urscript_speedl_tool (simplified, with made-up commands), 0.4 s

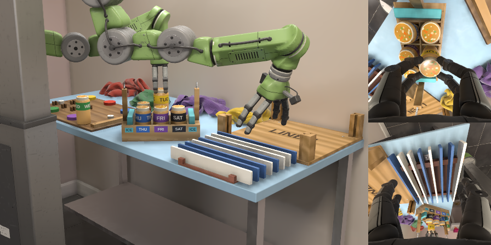R 225 376 1328, -21 94 28, -80 0 -60, 126, tips 18 -74 147, 18 74 147, -18 74 147, -18 -74 147. L -87 361 1736, 3 100 -2, -3 2 100, 25, tips 19 21 146, 18 -20 145, -18 -20 146, -18 23 146. Base. Camera 532, 0 27 96, 100 0 0

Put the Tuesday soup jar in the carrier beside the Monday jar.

right: speedl(in_tool([0.000, 0.000, 0.000, 0.00, 0.00, 0.00]), a=5)
right: rq_move(0)
right: set_thumb([0.000, 0.000, 0.000])
right: set_index([0.000, 0.000, 0.000])
right: set_middle([0.000, 0.000, 0.000])
right: set_ring([0.000, 0.000, 0.000])
left: speedl(in_tool([0.002, 0.000, 0.097, 0.00, 0.00, 0.00]), a=5)
left: rq_move(235)
left: set_thumb([0.000, 0.000, 0.000])
left: set_index([0.000, 0.000, 0.000])
left: set_middle([0.000, 0.000, 0.002])
left: set_ring([0.000, 0.000, 0.000])
set_base([0.000, 0.000, 0.000])
